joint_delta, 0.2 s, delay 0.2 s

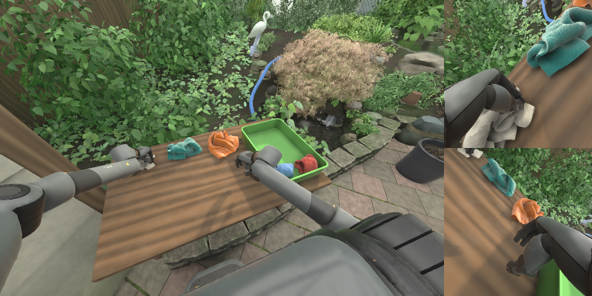R joints -8 42 -19 120 22 -60 24, 490 -266 70, 0 0 -100, 98 18 0, 45, tips 17 16 124, 26 77 125, 6 78 125, -15 78 121. L joints 69 37 -107 58 59 -15 53, 737 182 24, 4 0 -100, -96 29 -4, 0, tips 16 -44 124, 24 -51 125, 6 -49 124, -13 -51 120. Torso joints 706. Base. Camera 124 -27 681, 64 -23 -73, -33 -94 0

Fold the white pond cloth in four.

R501500500499500499500499t500501500i500500499m500499500r500500500 L456551562582358456593500t505473487i499517492m500508496r500501500 B500500500
